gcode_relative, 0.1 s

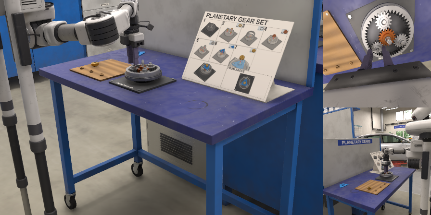R 583 -102 89, 1 0 -100, 1 -100 0, 27. Base. Camera -322 -1540 549, 54 75 -37, 80 -60 -4

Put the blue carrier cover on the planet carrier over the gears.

G91 G1 X5.9 Y9.2 Z12.8 A0.0 B0.0 C0.0 S44.1
